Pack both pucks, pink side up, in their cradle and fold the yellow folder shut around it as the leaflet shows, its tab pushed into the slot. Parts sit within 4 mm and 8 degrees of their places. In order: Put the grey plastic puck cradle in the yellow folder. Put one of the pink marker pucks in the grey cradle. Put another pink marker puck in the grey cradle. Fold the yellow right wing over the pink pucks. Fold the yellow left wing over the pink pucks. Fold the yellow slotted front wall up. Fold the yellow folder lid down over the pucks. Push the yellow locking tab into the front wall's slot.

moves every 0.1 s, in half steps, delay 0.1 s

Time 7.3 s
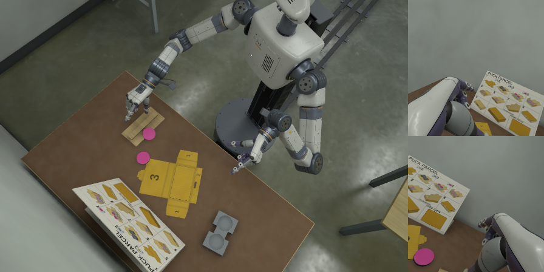C567 R443797395480586452434452441071t515488623i516606624m506543575r490540566l479539560e488806504 L538765337414550487497520598072t515512623i516395624m506456575r490460567l478461560e629809347

R507516529514528462500e490480490
R511514526513528468500e491482491
R509512525510526474500e492484493
R508508523510524478500e492486493
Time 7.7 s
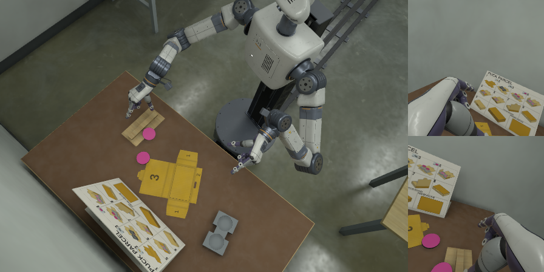C567 R445801401494593463415476454071t515488623i516606624m506543575r490540566l479539560e486803502 L538764337414550487497520598072t515512623i516395624m506456575r490460567l478461560e629809347

R504506521508520482500e494486494
R505504516508516486500e496490495
R504502514506512490500e497492496
R502502508504508493500e497496496
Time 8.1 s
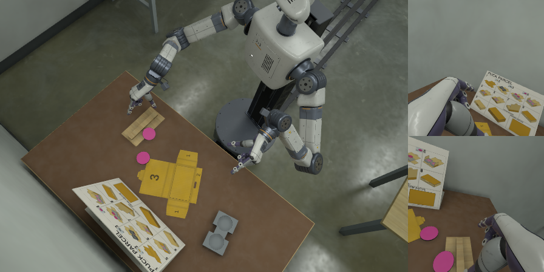C567 R447802405500595467407488465071t515488623i516606624m506543575r490540566l479539560e485800501 L538764337414550487497520598072t515512623i516395624m506456575r490460567l478461560e629809347

hold
R499502502501502498500
hold
hold
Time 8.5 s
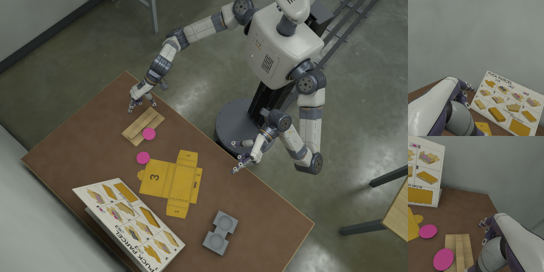C567 R447802406502595469406491467071t515488623i516606624m506543575r490540566l479539560e485800501 L538765337414550487497520598072t515512623i516395624m506456575r490460567l478461560e629809347

hold
R505514491t500502501i500498501 L499506493495506497500t500499500
R506530481t500507502i500493502m500500498r500500498l500500499 L498514483490512492500i500501500
R511552467t500510501i499490501m500500499r500500499l500501500 L498526471483518489500t500494502i500506502m500500499r500499498l500500499
R514566458t500507502i499494502 L499530465478522486500t500499501i500502501r500500499
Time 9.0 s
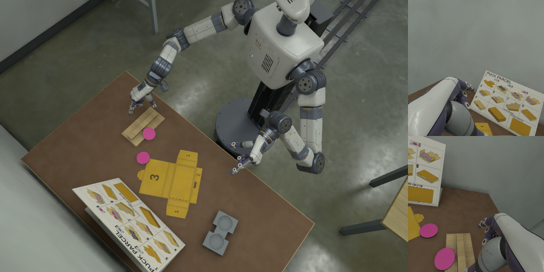C567 R447805404502595469406491467068t515490624i516603625m506543574r490540566l479539559e485801500 L537766336415551489501523597071t515511623i516395624m506456575r490460567l478461560e632809348

R517578452t500503500i500497500m500500501r500500501l500500501 L498534462475526484500
R514574453t500507500i500490500 L498534462476526482500t500501500l501500500
R511560463i500492499 L496534461476526482500m500500501
R508544473t500508499 L498534462475526484500t500499500i499501500
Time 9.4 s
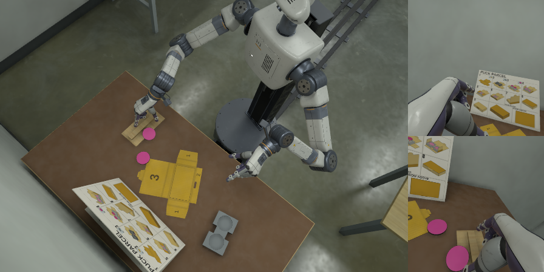C567 R450819395502595469406491467055t515498625i515594627m506543574r490540566l479539560e489807495 L537773329420559494520537591068t515510624i516398625m506456574r490460566l478461559e646806349

R505522487i500500499 L498534462475528484500i499500500
R503508495t500505500i500497500m500500499r500500499l500500499 L498534462475528484500t500498501i500501500
R500500500t500503500i500496500m500501500r499500500 L497532464476526485500i500498499e538444489
Rt500505500i500494500m500500499r500500499 L494534465476526485500t500497501i500499500
